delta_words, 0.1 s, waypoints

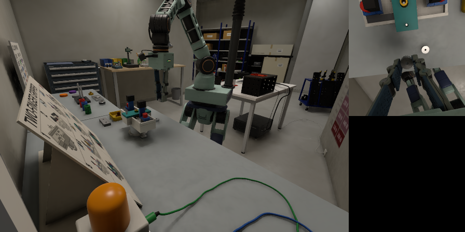R -56 198 703, -1 100 0, -72 -1 70, 25. Base. Camera 349, 0 38 92, 100 -1 0

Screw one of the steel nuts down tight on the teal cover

R left 53 up 26 near 34 ccw 2 close 25 B500500500
